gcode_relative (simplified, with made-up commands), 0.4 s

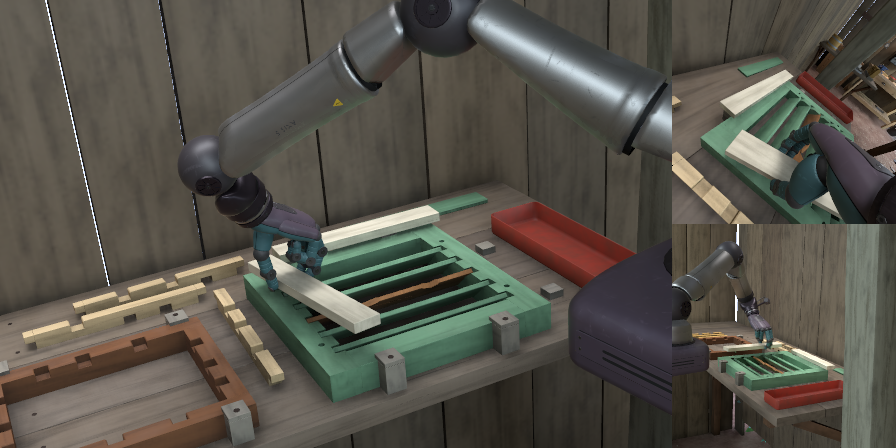R 601 237 86, 10 2 -99, -1 -100 -2, 33, tips 14 22 124, 22 70 126, 5 70 126, -10 43 56, -22 42 51. Base. Camera -462 804 680, 78 -48 -40, -56 -82 -10

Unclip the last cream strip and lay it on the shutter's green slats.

G91 G1 X-51.8 Y-16.0 Z2.8 A-0.3 B-0.9 C25.9 S18.2
